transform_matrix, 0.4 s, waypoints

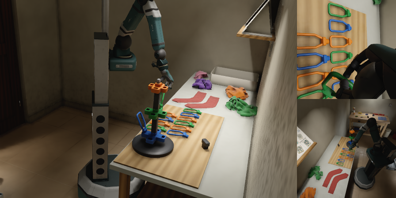R 300 -291 1077, -35 -36 -86, 93 -1 -38, 0, tips 18 35 107, 19 54 108, 6 45 63. Base. Camera -153 -1931 1727, 20 90 -39, 98 -18 7
matrix: -0.130 0.926 -0.355 0.300 0.931 -0.009 -0.365 -0.291 -0.341 -0.377 -0.861 1.077; gripper: 0.000; thumb: 0.018 0.035 0.107; index: 0.019 0.054 0.108; middle: 0.006 0.045 0.063
base: 0.000 0.000 0.000

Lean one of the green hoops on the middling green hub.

matrix: 0.412 0.848 -0.333 0.271 0.877 -0.468 -0.109 -0.324 -0.248 -0.247 -0.937 1.103; thumb: 0.019 0.042 0.103; index: 0.020 0.047 0.105
